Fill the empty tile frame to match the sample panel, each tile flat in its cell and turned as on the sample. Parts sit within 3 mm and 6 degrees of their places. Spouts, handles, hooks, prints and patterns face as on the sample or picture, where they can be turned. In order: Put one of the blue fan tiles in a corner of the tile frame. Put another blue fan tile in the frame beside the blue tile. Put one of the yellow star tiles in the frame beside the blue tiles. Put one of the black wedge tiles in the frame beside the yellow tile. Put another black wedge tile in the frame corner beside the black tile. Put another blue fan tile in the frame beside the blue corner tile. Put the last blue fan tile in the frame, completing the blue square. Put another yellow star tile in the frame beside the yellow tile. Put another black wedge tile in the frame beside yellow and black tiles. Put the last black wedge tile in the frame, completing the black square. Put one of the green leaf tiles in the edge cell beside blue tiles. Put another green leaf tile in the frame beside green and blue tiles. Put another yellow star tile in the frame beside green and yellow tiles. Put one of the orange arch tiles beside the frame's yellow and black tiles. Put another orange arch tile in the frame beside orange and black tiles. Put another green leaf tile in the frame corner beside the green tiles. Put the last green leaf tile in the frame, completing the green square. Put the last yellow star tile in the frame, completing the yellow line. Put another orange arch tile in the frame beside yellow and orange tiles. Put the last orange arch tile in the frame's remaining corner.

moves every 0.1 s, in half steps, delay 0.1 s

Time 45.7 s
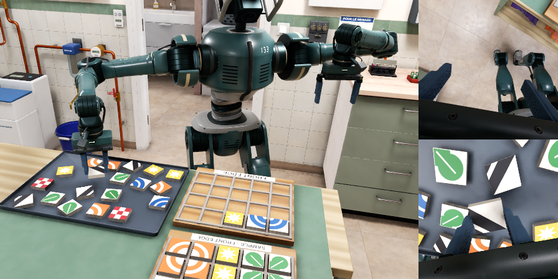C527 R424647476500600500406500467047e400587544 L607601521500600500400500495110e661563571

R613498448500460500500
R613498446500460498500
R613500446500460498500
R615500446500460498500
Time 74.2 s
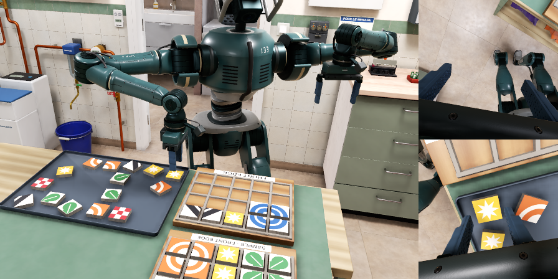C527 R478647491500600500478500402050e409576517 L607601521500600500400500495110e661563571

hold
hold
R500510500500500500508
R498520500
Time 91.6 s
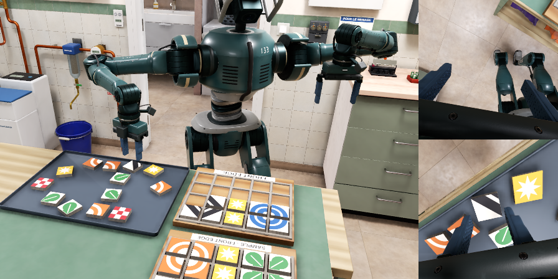C527 R441647503500600500586500448050e400590566 L607601521500600500400500495110e661563571

R500500500500500500500
R500500500
hold
R500500500500500500508
R500508500
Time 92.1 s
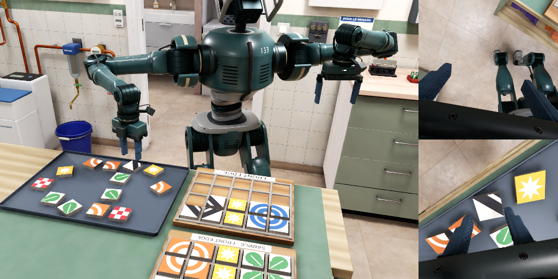C527 R441647503500600500586500449051e400590566 L607601521500600500400500495110e661563571

R500518498
R500528498
R502534498
R502532498
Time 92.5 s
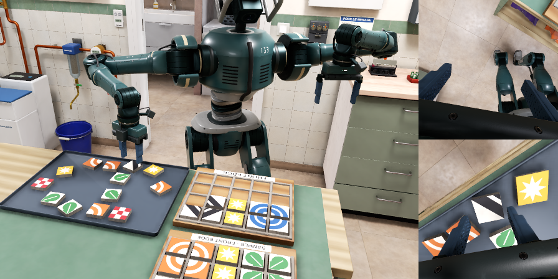C527 R441651503500600500586500449058e400589565 L607601521500600500400500495110e661563571

R500528500e500504498
R500520500
R500514500
hold
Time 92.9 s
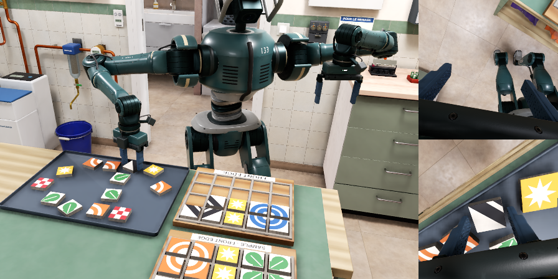C527 R441657502500600500586500448058e400589564 L607601521500600500400500495110e661563571

R500502500
hold
hold
R500500500500500500480
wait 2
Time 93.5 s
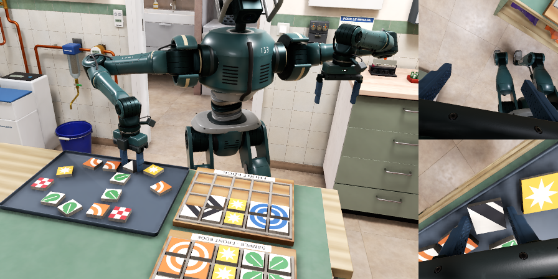C527 R441657502500600500586500448054e400589564 L607601521500600500400500495110e661563571

hold
hold
hold
R500498500
R500494500
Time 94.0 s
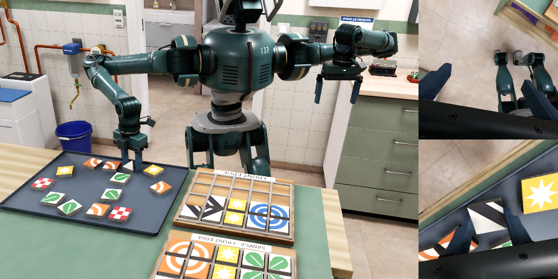C527 R441657502500600500586500448047e400589564 L607601521500600500400500495110e661563571

R500482500
R502470500
R510462493500504500500
R521460483500512500500
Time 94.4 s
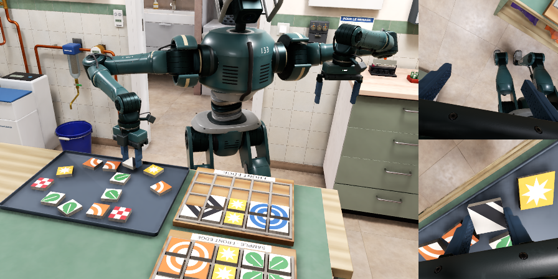C527 R442652502500600500585500448047e400589564 L607601521500600500400500495110e661563571

R538466465500524500500
R559478448500538500500
R574488435498548500500
R583494428498554500500
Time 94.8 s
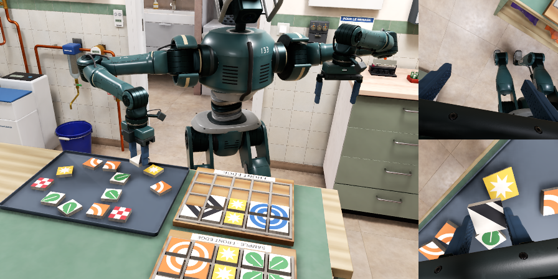C527 R451647494500600500573500431047e399587552 L607601521500600500400500495110e661563571

R585498426498556500500
R587500426498556498500
R587500426498556498500e562456378
R587500426498556498500e571460387
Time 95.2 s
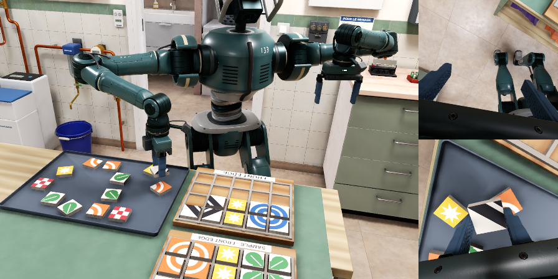C527 R471647477500600501535501406047e409576516 L607601521500600500400500495110e661563571

R587498424498556498500e574468401
R585502428498554498500
R578502433498550498500
R568502443500544498500
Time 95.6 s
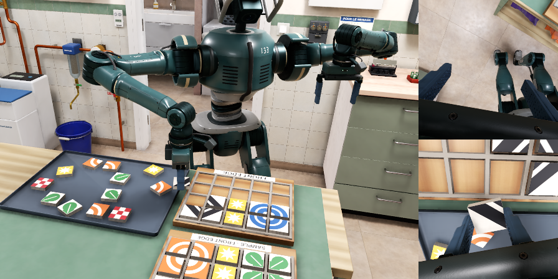C527 R489647462500600500497500400047e426571497 L607601521500600500400500495110e661563571

R549502459500532500500
R526500476498518500500
R509500491498508500500
R502500498
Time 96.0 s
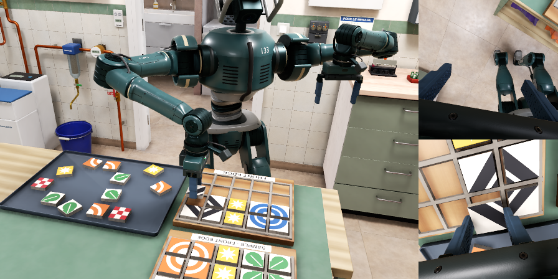C527 R496647456500600500481500402047e433571491 L607601521500600500400500495110e661563571

hold
hold
R500510500
R500522500
R500528500
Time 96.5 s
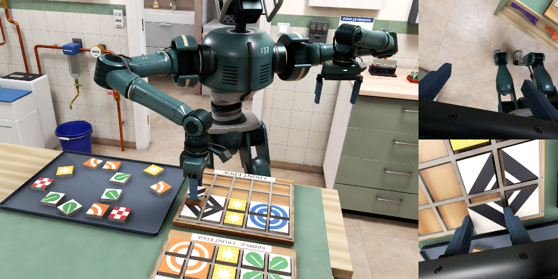C527 R496650456500600500480500402047e434572490 L607601521500600500400500495110e661563571

R500526500
R498520500
R498512500
R500506500
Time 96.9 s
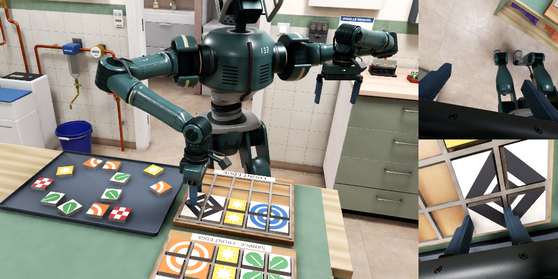C527 R496654456500600500480500402047e434574490 L607601521500600500400500495110e661563571

R500500500500502500500
R500500500
hold
R500500500500500500510
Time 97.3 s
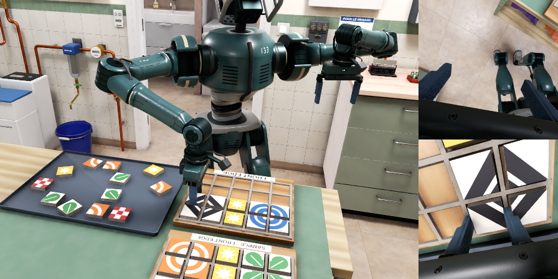C527 R496654456500600500479500402047e434574490 L607601521500600500400500495110e661563571

R500500500500500500503
hold
R500498498
R500492500
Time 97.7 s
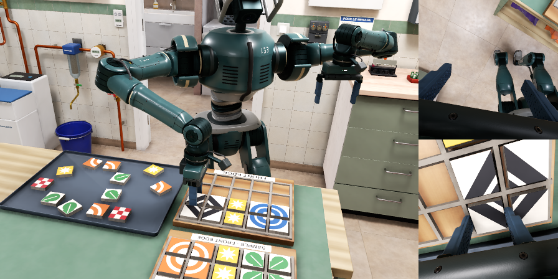C527 R496654456500600500479500402050e434574490 L607601521500600500400500495110e661563571

R500482500
R496476500e496484504
R482474501
R462474501
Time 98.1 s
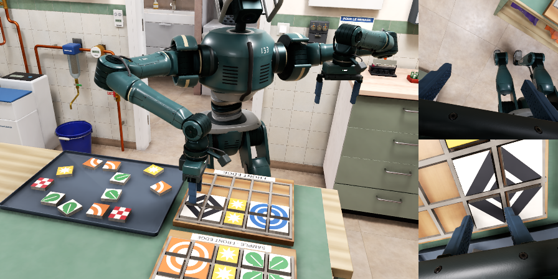C527 R495650456500600500479500402050e433571491 L607601521500600500400500495110e661563571

R430480499
R404488498
R386496502
R380500500
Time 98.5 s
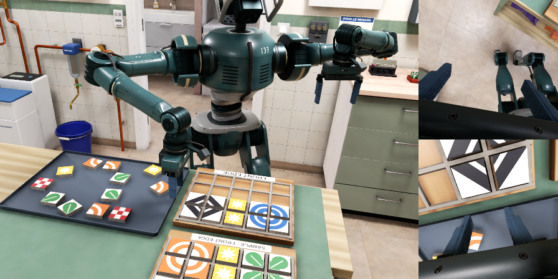C527 R477647456500600500479500402050e420573502 L607601521500600500400500495110e661563571

R378502500502498500500
R380500500
R378500500
R380500500
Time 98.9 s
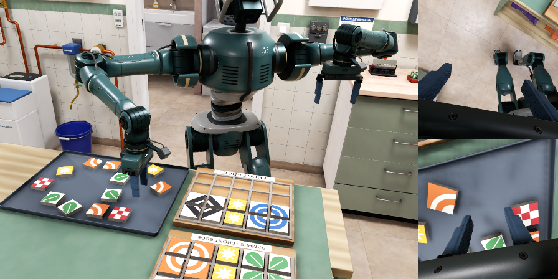C527 R451647455501600500480500402050e409577516 L607601521500600500400500495110e661563571

R378500502
R378500502
R380500500
R380502500
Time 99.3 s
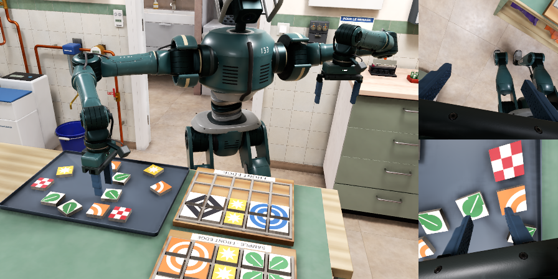C527 R425647455500600500480500402050e404580527 L607601521500600500400500495110e661563571

R380500500
R384500500
R400500501
R420500499
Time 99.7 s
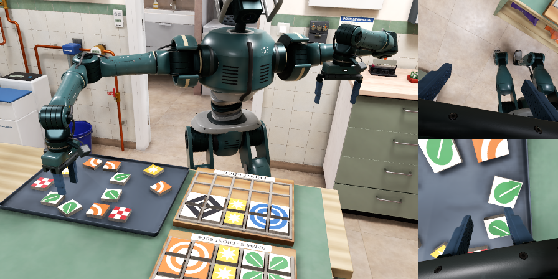C527 R401647455500600500480500402050e403581529 L607601521500600500400500495110e661563571

R450500499
R474500500
R490500499
hold
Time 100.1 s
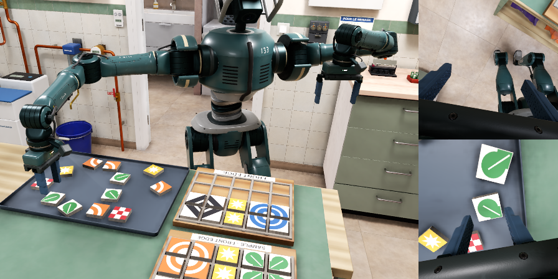C527 R393647455500600500480500402050e403580529 L607601521500600500400500495110e661563571

hold
hold
R500510500500500500508
R500520502
R498528502
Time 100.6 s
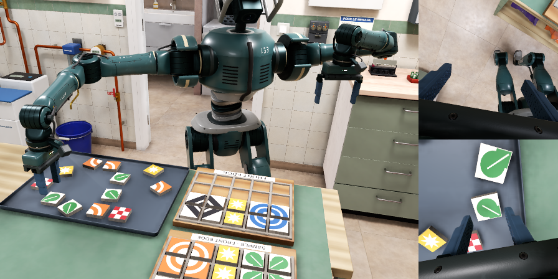C527 R393648455500600500480500402058e403581528 L607601521500600500400500495110e661563571

R498532500
R500532500
R500528500
R500522500
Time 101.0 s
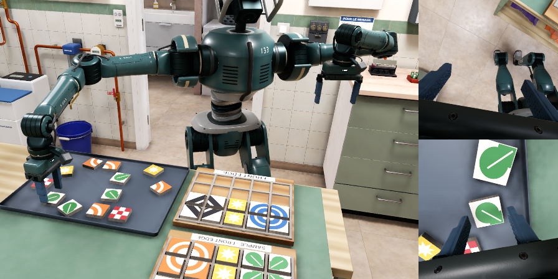C527 R393655455500600500480500402058e404581527 L607601521500600500400500495110e661563571

R500514500
hold
R500502500
hold
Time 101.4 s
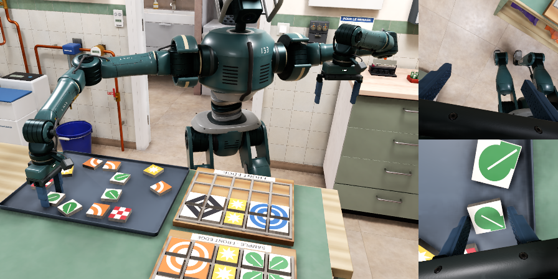C527 R393657455500600500480500402058e404581526 L607601521500600500400500495110e661563571

hold
R500500500500498500480
hold
hold
hold
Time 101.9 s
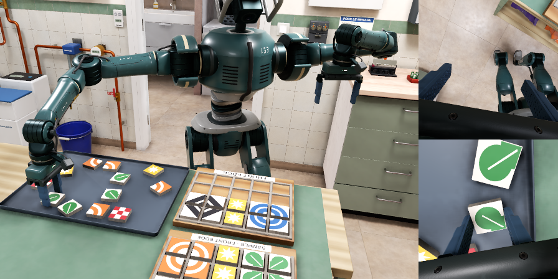C527 R393657455500600500481500402047e404581526 L607601521500600500400500495110e661563571

R500498500
R500494500
R500488500
R502478500
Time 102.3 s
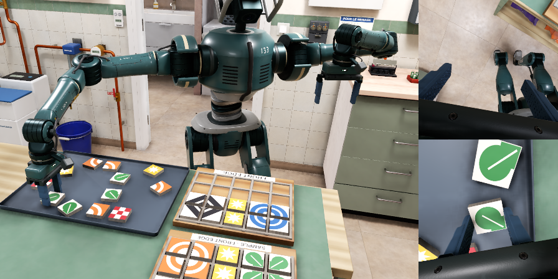C527 R393656455500600500481500402047e404581527 L607601521500600500400500495110e661563571

R506468500500502500500
R520462501502506500500
R542462499502512500500
R572472501500520500500
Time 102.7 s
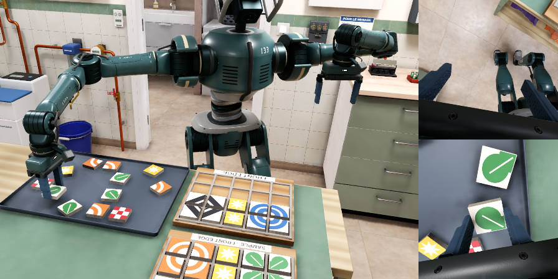C527 R398649455500600500477500403047e403581529 L607601521500600500400500495110e661563571

R600484501500528500500
R620492500500532500500
R626498500500534500500
R628500501500536500500
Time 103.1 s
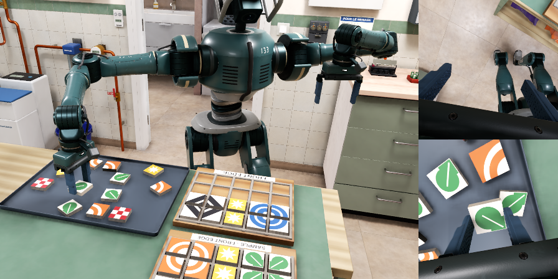C527 R421647456499600500456500410047e404580528 L607601521500600500400500495110e661563571

R628500501500536498500
R630500499498536498500e521488452 Le500500500
R630502499498536500500
R628498499500538500500
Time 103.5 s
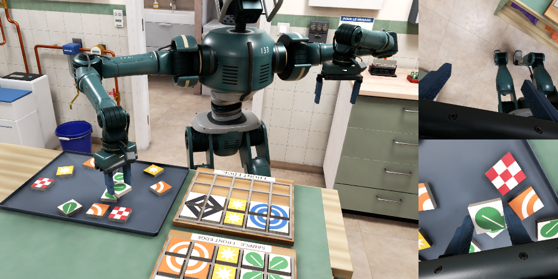C527 R449647456499600499434499424047e408578518 L607601521500600500400500495110e661563571

R632500501500538498500
R630500501500536498500
R630500501500536498500e561490426
R630500501500536498500e571488425
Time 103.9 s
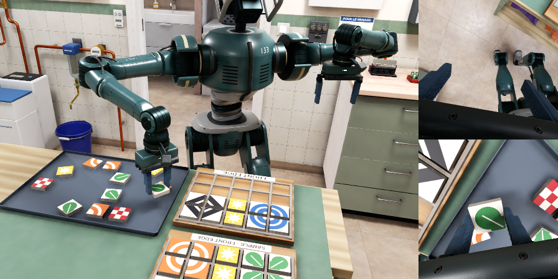C527 R477647457500600500417500445047e419577503 L607601521500600500400500495110e661563571

R628498501498536500500e577490429
R630498501498536500500e590492430
R630500501500536498500e592494438
R631500503500536498500e602496443
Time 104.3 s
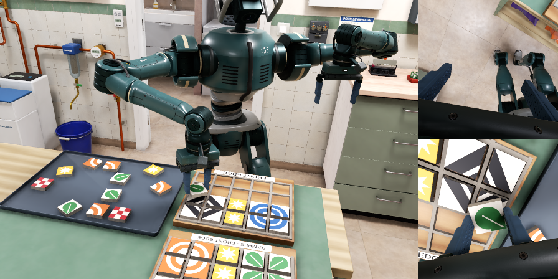C527 R504647458500600500405500468047e437575488 L607601521500600500400500495110e661563571

R631500503500538498500
R630498501498538498500
R628498501498536500500
R629500503500534500500
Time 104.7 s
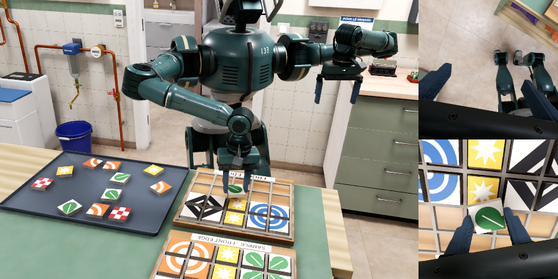C527 R531647458499600500400499495047e461575479 L607601521500600500400500495110e661563571

R625502504500534498500
R608502503498530498500
R588502502498524498500
R556502500500516498500
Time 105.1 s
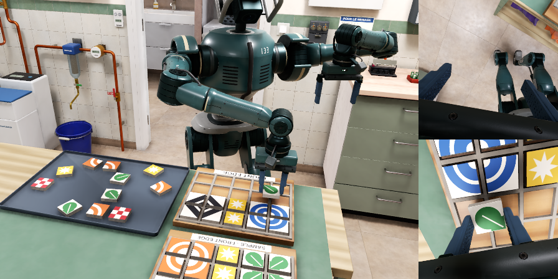C527 R555647459500600500401500516047e483577478 L607601521500600500400500495110e661563571

R528500498500508500500
R508500499
hold
hold
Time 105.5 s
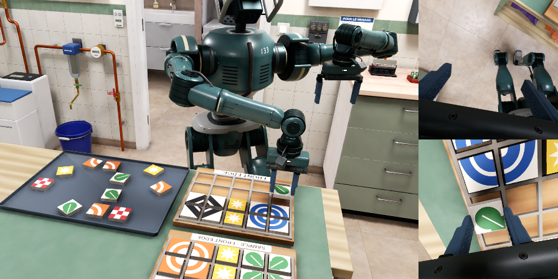C527 R558647459500600500402500520047e487578478 L607601521500600500400500495110e661563571

hold
R498510500
R498522500
R498528498
R500526498
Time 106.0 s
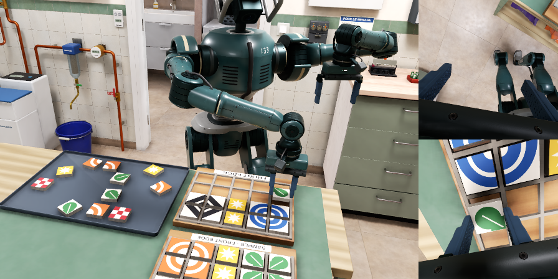C527 R558651459500600500402500520047e487580478 L607601521500600500400500495110e661563571

R500520500
R500512502
R500504500
hold
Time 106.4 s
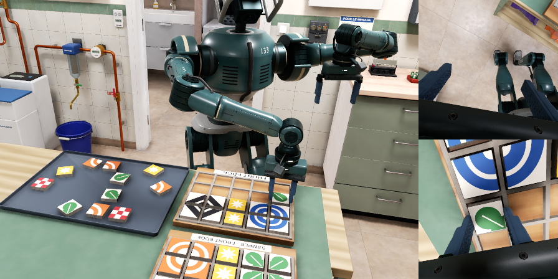C527 R558654459500600500402500520047e488581478 L607601521500600500400500495110e661563571

hold
R500504500500500500510
R500504500500500500503
R500502500
R500496500
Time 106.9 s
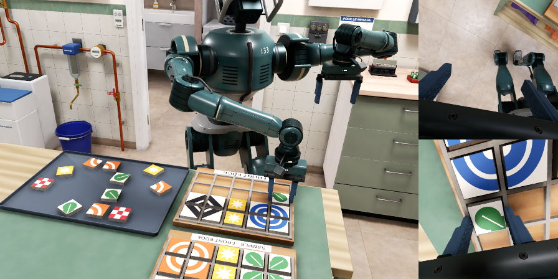C527 R558654459500600500402500520050e487582478 L607601521500600500400500495110e661563571

R500488500
R500478500
R490472503
R474472506
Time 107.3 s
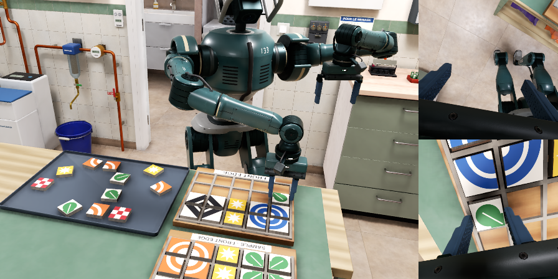C527 R557650459500600500402500520050e486579478 L607601521500600500400500495110e661563571

R449478509500502500500e448476496
R421486515e420478497
R399492519e400482503
R389498521e393488511
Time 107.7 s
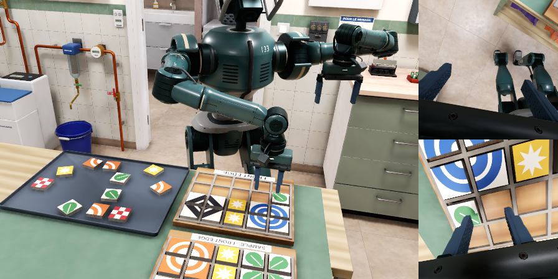C527 R542647462500600500402500520050e470575478 L607601521500600500400500495110e661562571

R385500524500502500500
R383500524
R383500524
R383500524
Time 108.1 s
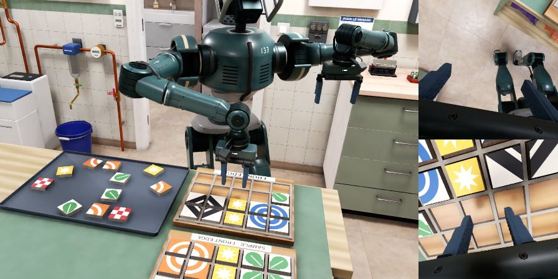C527 R518647467501600500402501521050e446574484 L607601521500600500400500495110e661563571

R383500524500502502500
R383502526
R383502526
R383500524502502502500e409504584
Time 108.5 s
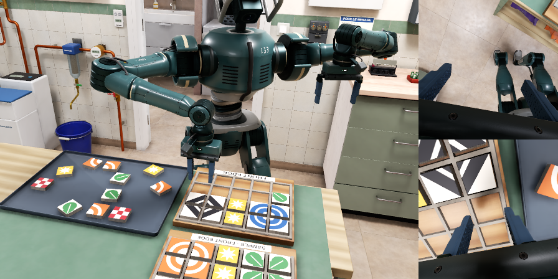C527 R493647472500600499402501522050e424575498 L607601521500600500400500495110e661563571

R385500524
R383500526
R383502526
R381500524
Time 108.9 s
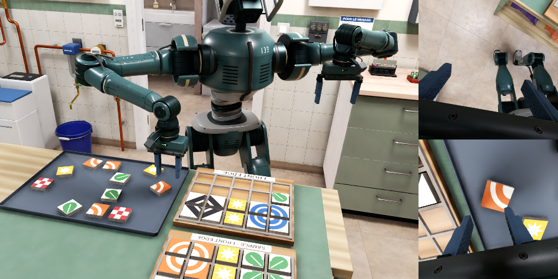C527 R468647477500600500403500523050e407578519 L607601521500600500400500495110e661563571

R383500526502502500500
R385502526
R395502523e480526594
R409500520500502502500
